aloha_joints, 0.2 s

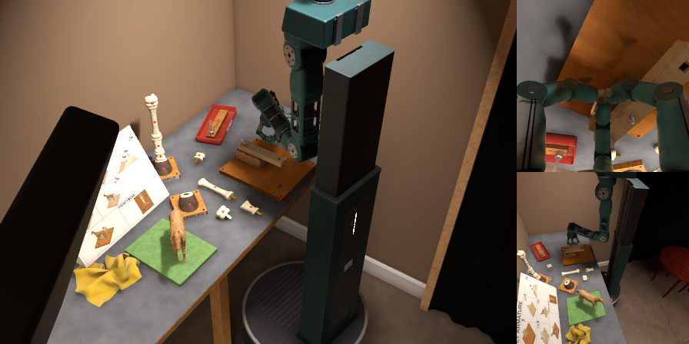R joints 15 -10 116 -36 -86 -120, 322 -131 893, 0 -1 -100, -19 98 -1, 9, tips 0 -15 136, 11 6 136, -9 5 135. Torso joints 794. Base. Camera -883 1183 2252, 53 -54 -65, -72 -70 0
[0.258, -0.178, 2.023, -0.623, -1.504, -2.088, 0.06, 0.000, -0.015, 0.136, 0.011, 0.006, 0.136, -0.009, 0.005, 0.135, 0.794, 0.000, 0.000, 0.000]

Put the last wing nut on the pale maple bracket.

[0.054, -0.172, 2.057, -0.677, -1.658, -1.959, 0.00, 0.000, -0.010, 0.133, 0.004, 0.003, 0.132, -0.006, 0.004, 0.132, 0.794, 0.000, 0.000, 0.000]
